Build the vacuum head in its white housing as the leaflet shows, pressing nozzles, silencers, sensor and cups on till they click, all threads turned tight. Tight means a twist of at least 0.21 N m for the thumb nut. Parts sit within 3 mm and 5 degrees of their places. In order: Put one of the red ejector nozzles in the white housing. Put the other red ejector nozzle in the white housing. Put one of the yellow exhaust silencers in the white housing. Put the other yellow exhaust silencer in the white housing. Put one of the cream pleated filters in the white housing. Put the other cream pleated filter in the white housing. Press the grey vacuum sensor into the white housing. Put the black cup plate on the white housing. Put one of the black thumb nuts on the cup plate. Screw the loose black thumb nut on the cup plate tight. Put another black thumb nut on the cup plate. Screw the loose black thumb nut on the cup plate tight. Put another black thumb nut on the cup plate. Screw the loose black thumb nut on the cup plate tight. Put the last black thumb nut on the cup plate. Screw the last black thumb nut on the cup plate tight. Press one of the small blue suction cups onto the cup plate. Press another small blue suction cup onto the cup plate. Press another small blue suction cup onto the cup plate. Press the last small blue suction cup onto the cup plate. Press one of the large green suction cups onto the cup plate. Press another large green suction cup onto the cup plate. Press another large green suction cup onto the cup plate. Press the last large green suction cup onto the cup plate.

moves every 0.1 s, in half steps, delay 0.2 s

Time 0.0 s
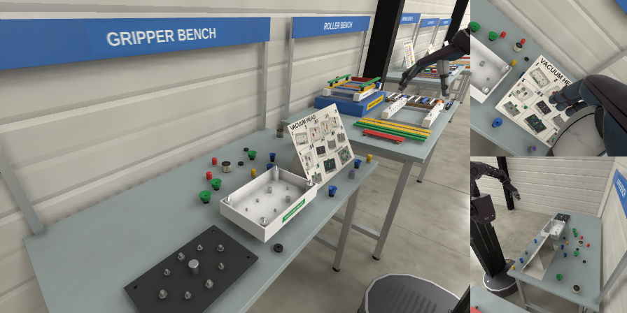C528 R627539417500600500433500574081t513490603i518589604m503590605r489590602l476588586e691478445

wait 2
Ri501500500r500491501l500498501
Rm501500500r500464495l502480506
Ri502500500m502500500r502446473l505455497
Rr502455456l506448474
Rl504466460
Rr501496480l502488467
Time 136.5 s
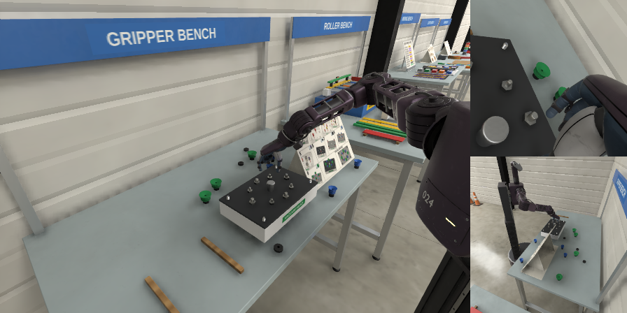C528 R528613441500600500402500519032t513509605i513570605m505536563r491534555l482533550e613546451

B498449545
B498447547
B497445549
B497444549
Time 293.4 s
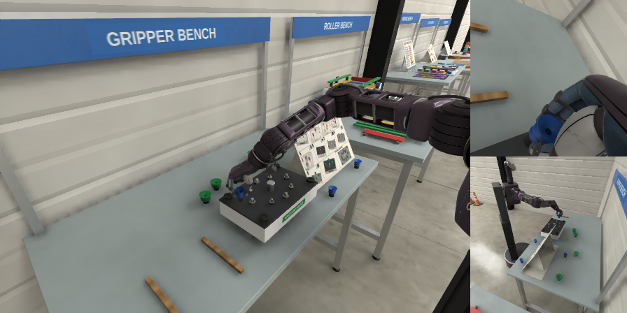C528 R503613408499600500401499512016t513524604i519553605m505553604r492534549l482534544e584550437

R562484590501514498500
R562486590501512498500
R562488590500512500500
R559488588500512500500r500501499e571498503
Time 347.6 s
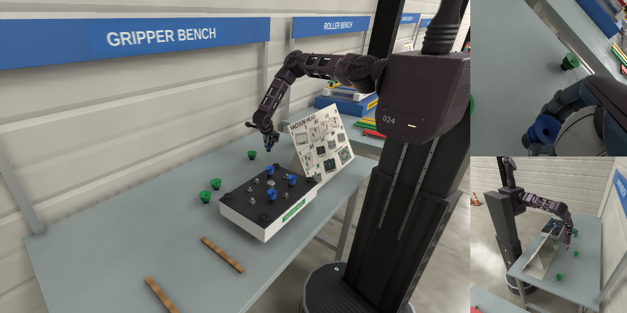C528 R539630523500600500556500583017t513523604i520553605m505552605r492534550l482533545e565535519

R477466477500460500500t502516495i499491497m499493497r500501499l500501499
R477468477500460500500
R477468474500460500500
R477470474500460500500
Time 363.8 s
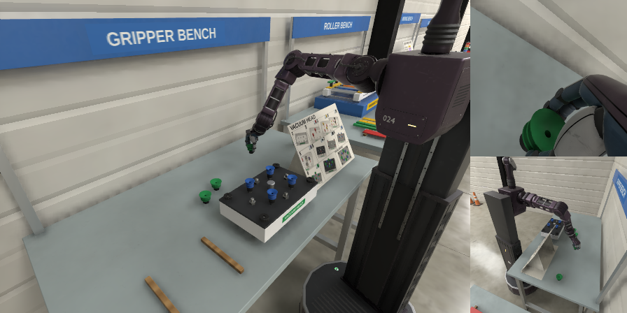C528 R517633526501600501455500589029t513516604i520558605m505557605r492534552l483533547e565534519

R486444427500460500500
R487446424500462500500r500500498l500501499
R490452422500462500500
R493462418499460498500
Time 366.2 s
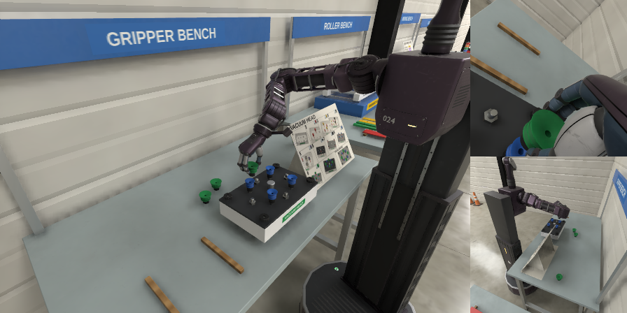C528 R512604424500600500418500443026t513518604i520557605m505556605r491535547l482535543e547550503

R502512464498482501500
hold
hold
R502498499500500500500t500515496r500501500
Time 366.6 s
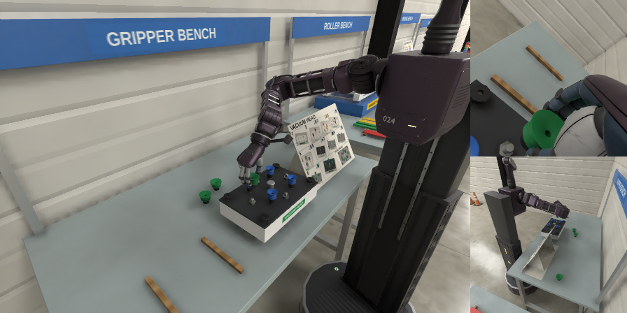C528 R511606412500600500431500428026t513518604i520557605m505556605r491535547l482535543e543555495

hold
hold
R502522499
R502544499
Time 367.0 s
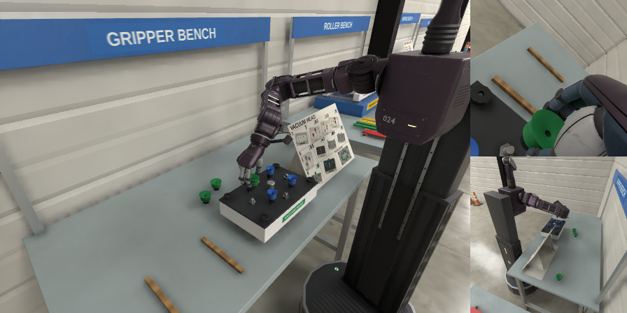C528 R511606412500600500431500427026t513518604i520557605m505556605r492536547l482535543e543555495

R502550499
R502542499
R502530499
R503520498
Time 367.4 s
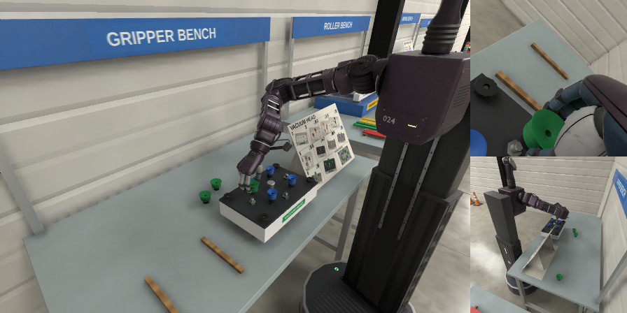C528 R511613412500600500431500427026t513518604i520557605m505557605r492536547l482535543e543558494

R502512499
R502510499
hold
R502502499
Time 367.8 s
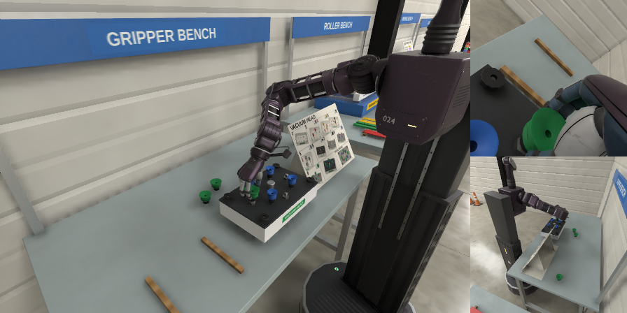C528 R511618412500600500431500427029t512516604i520557605m504557605r492536547l482535543e544560493

hold
hold
R502500499t500509499i499496499m501495499
Rt500501500i500499500m500499500
Rt500499500i500501500m500501500
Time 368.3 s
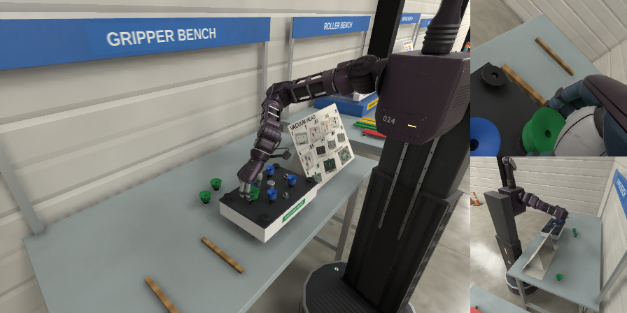C528 R511619412500600500431500427033t512514604i521559605m504559605r492536547l482535543e544561493

Rt500497500i500503500m500503500
R502498499t500492499i499512499m500512499r500500501l500500501
R502496499t501486500i499519499m500518499r500500503l500499503
R504490500t501491500i499513499m501513499r500499503
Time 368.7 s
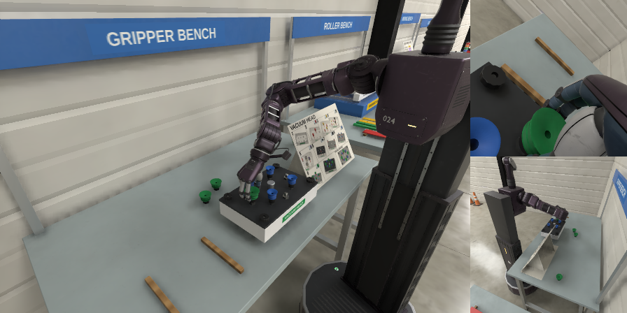C528 R511619412500600500431500427037t512511604i521561606m504561606r492536547l482535543e544561493

R504484500t500497500i500506500m501506500r500498505l500498504
R502478499t500502500i500499500r500499503l500500503
R502474499m500499500r500500503
R502474499r500500502l500500501
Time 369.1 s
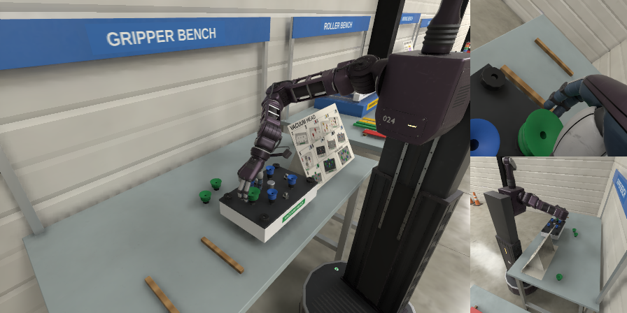C528 R512618412500600500431500427063t513501604i520577605m505576605r492535551l482534546e544560494

R502478499l500500501
R502488499
Rr500500501
Rr500499502l501499501
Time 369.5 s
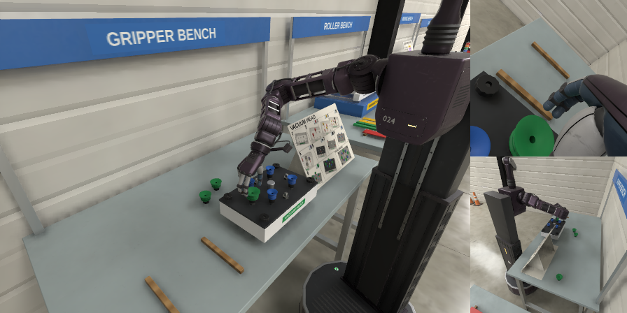C528 R512613412499600500431500427060t513503604i520575605m505576605r492534554l481534548e543558494

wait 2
Rt500512500i500487500m500488500
Rt500513500
Rt500512500i500487500m500488500
Rt500510500i500493500m500489500
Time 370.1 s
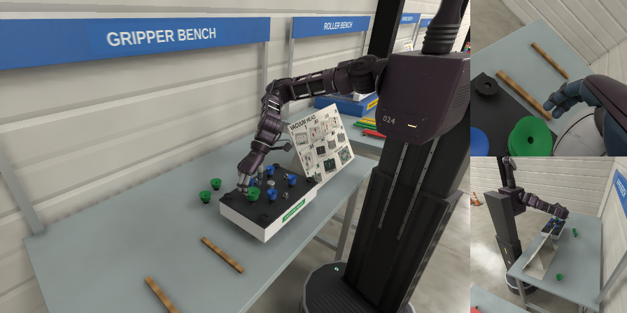C528 R512612412500600500431500427056t513504604i520573605m505574605r492533556l482533550e543558494

Rt500508500m500495500
Rt500503500i500496500m500495500
Rt500503500
Rt501509498i499495499m500494498r500500499
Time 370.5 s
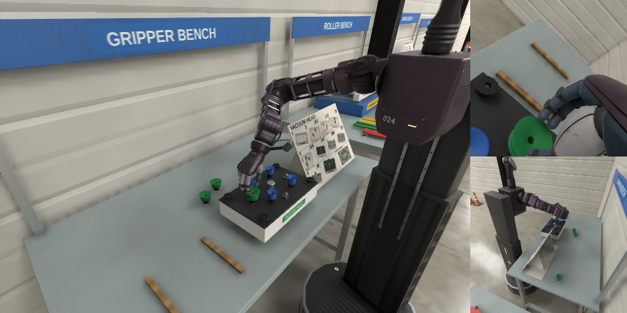C528 R512612412500600500431500427028t513519605i520560605m505559605r492533556l482533550e543558494

Rt500502500i500499500m500499500
Rt501511497i499495499m500495498l500500499
R501502497t499497501i500501501m500502501l500500501
R500508496l500500501
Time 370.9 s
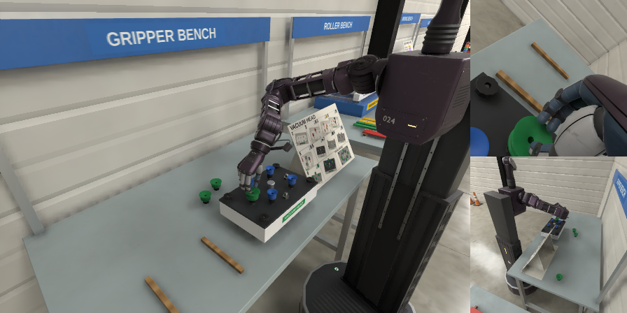C528 R512612412500600500431500427017t513525604i520556605m505554604r492533555l482533550e543558494

R501514497r500500501l500500501
R501516497
R502520499
R502528499t500498500
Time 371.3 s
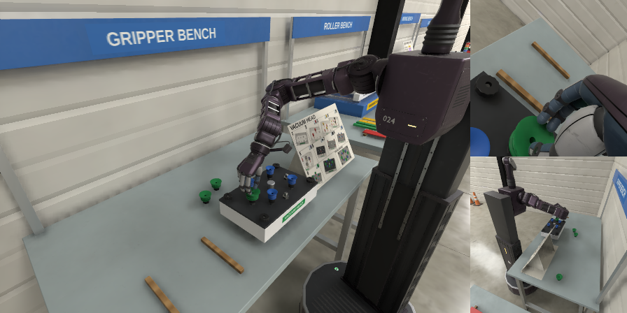C528 R511614412500600500431500427020t513523604i520556605m505556605r492533555l482533550e543559494

R500530500i501502500
hold
R500520500m500501501
R500508500i501503501
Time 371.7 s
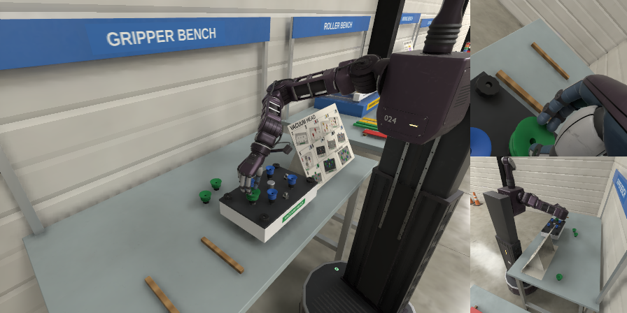C528 R512614412499600499431499427021t512522604i520555605m505556605r492533556l482533550e543559493

R502498499t501502500i500499500m500499500r500500499
R502488499t501508498i499496499m500495498r500500498l500500498
R502484499t501512497i499494499m500494498r500500497l501500498
R503488498500500500500t500497501i500502501m500502501r500500501l501500500
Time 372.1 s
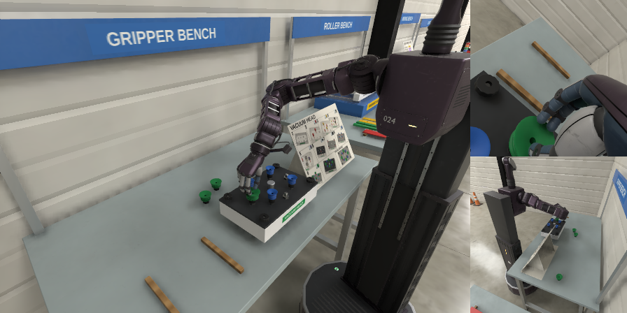C528 R511614412500600500431500427021t513523604i520556605m505556605r492533556l482533550e543559494

R503494498r500500501l500500501
hold
Ri500502500
Rt500498500i500501500m500501500
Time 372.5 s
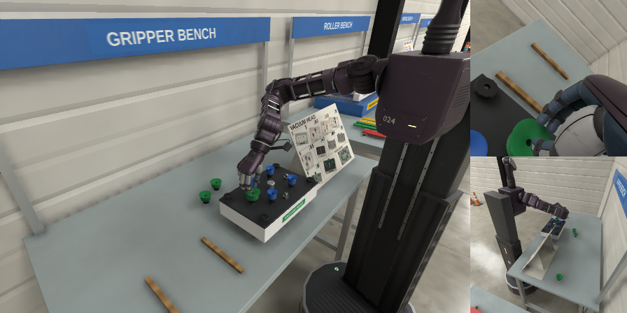C528 R512612412500600500431500427017t513526604i520555605m505555605r492533555l483533550e543558494

R503486510500506500500t500487500i500513500m500513500
R505466523500512500500t500477500i500523500m500523500
R506462545500522500500
R507472566500532500500
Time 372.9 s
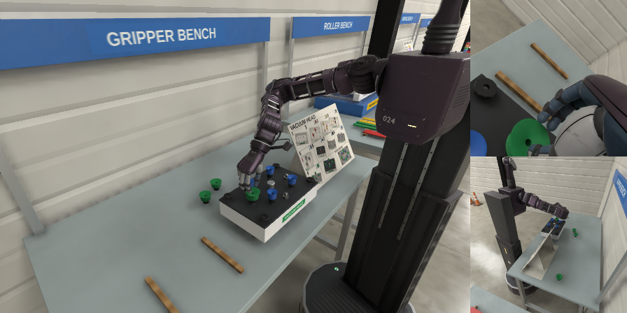C528 R512611413500600500430500428027t513520605i520559606m505559606r492533555l482533550e543557495

R510486578500540500500
R509492581500540500500t500498500
R509498581500540500500
R509500581502540499500
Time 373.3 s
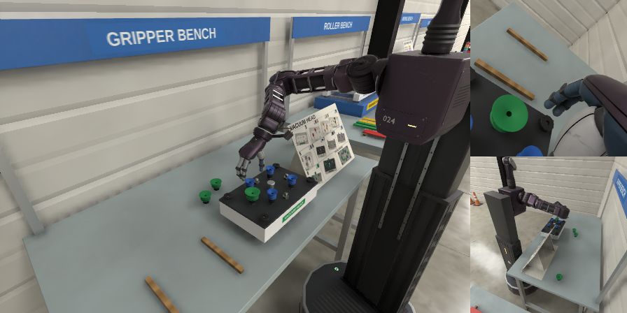C528 R513605425500600500417500444067t513500605i520579606m505579606r492533555l482533550e548551503

R509500581502542499500
R509498581502542499500
R509500581500540500500
R507500582500540500500
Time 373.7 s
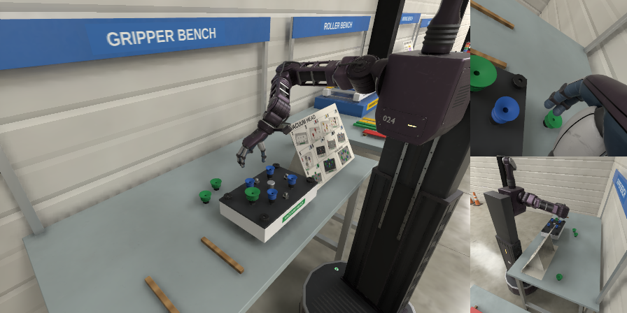C528 R514605442500600500404500471069t513499605i520580606m505580606r492533555l482533550e556543512

R508498579500540500500
R510498578502540499500
R511498580502540499500
R513498579502540499500
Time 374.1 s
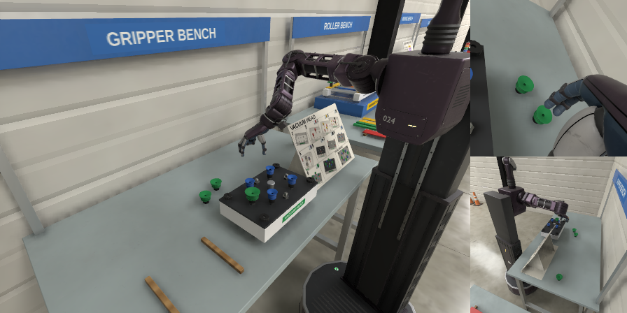C528 R516605462500600499400500503069t513499605i520580606m505580606r492533555l482533550e564531519

R516498577502542499500
R519498575502542499500
R524500574501540502500e532472511
R527500572501540502500
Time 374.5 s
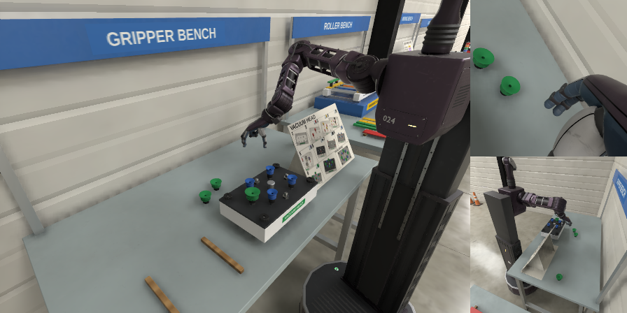C528 R519604478500600500405500532069t513499605i520580606m505580606r492533555l482533550e570523521

R532500569500540500500
R536498567502540499500
R540498567502540499500
R541500564502540499500
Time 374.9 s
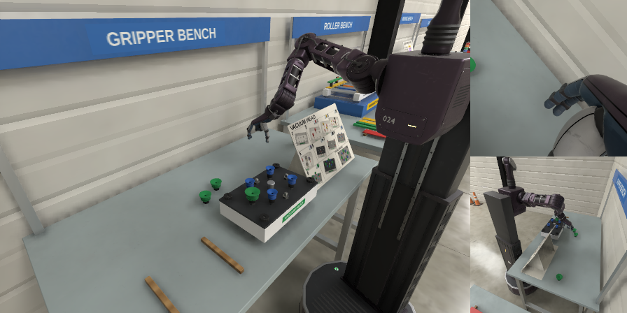C528 R524604492500600499417500555069t513499605i520580606m505580606r492533555l482533550e575519522

R545500564502542499500
R547498563500542500500
R549500562500540500500e530482503
R549506562502540499500e529488506
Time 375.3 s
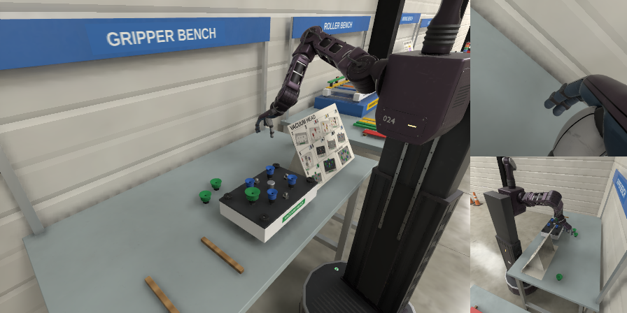C528 R533604506500600500436500577069t513499605i520580606m505580606r492533555l482533550e581513523

R548512560502540499500
R549518562502540499500
R549520562500540500500
R549522562500542500500
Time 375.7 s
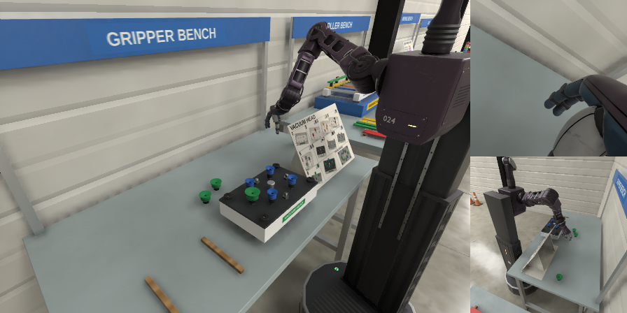C528 R543606519500600500461500592069t513499605i520580606m505580606r492533555l482533550e587510524

R548522560500540500500
R549524562502540499500
R549528562502540499500
R548532560501540497500
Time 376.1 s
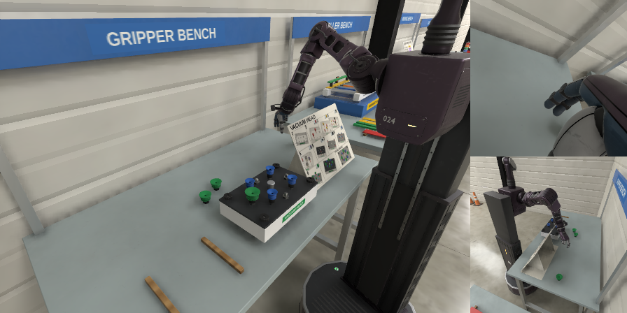C528 R553610532499600500489500599069t513499605i520580606m505580606r492533555l482533550e589510524

R546536561499540498500e495526508
R547538563500540500500
R547540563502540499500
R549540562502540499500
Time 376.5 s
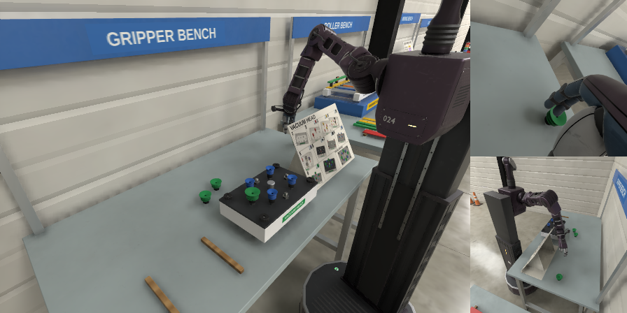C528 R564619548500600499522501598069t513499605i520580606m505580606r492533555l482533550e588515526

R546540561502540499500
R549540562502542499500
R549540562502542499500
R550538559501540497500e443560487
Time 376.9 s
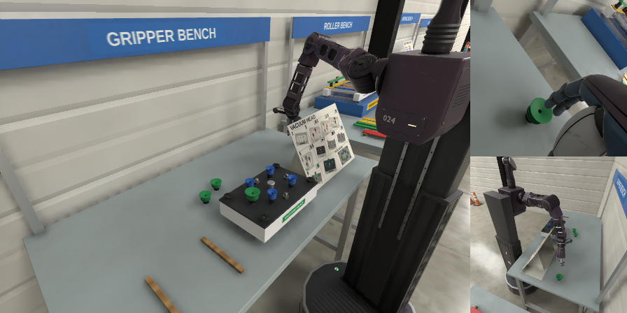C528 R573626559500600499546501589069t513499605i520580606m505580606r492533555l482533550e584520526

R543532551502534499500e439564483
R533526543502528499500e443564479
R518514526501518502500e462550483
R506506510e482528490
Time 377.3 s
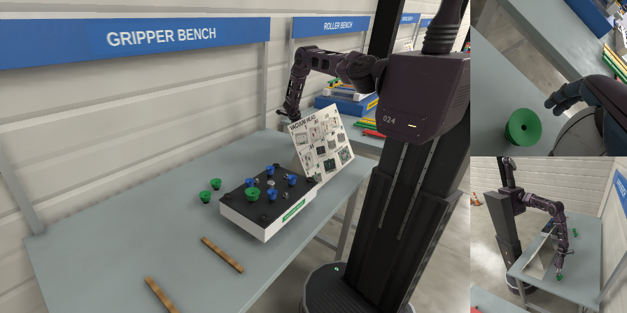C528 R584635573500600500571500571069t513499605i520580606m505580606r492533555l482533550e572534523

Re495510496
hold
R500498496502502499500
R500498496
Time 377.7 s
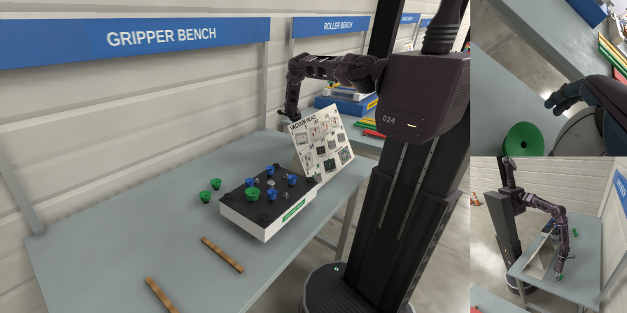C528 R585637576499600499574501567069t513499605i520580606m505580606r492533555l482533550e569537522

hold
hold
hold
R500494493
hold
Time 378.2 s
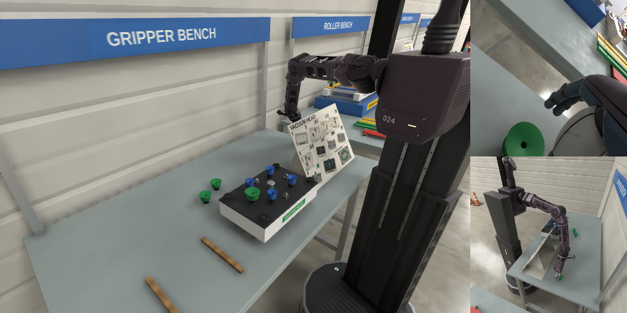C528 R585637576500600500575500566069t513499605i520580606m505580606r492533555l482533550e569538521

hold
hold
R499520494t500504500i500496500m500496500
R496540493
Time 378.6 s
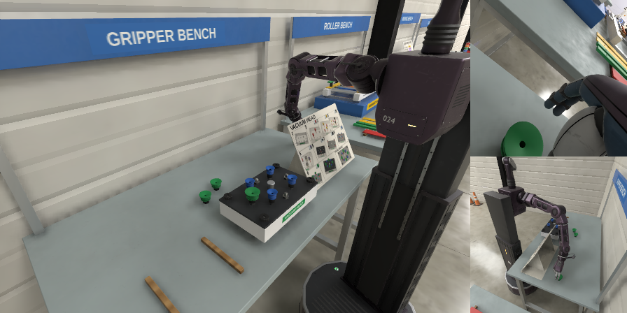C528 R586637576500600500575500566069t513499605i520580606m505580606r492533555l482533550e570537522

R494548494t500504500m500495500
R497542495t500504500i500496500m500495500
R501528495t500504500i500496500m500495500
R501516495t500504500m500495500
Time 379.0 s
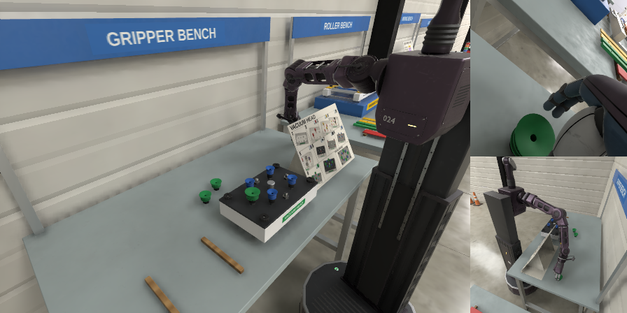C528 R585644576500600500575500566061t513502605i520576606m505576606r492533555l482533550e565546518

Rt500504500i500496500m500495500e505508501
Rt500504500i500496500m500495500
Rt500504500i500496500m500495500
Rt500504500i500496500m500495500
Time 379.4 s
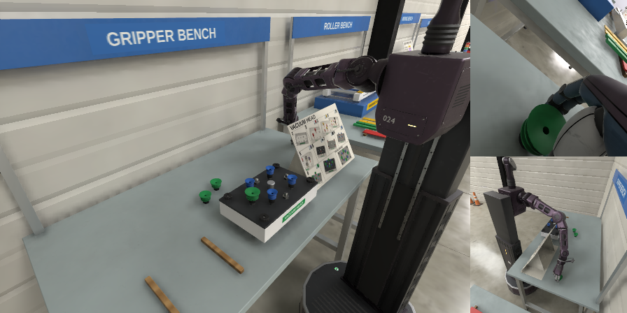C528 R585648575500600500575500566052t513507605i520572606m505570606r492533555l482533550e565552517

Rt500504500i500495500m500494500
Rt500504500i500495500m500494500
Rt500504500i500495500m500494500
Rt500501500i500494500m500497500
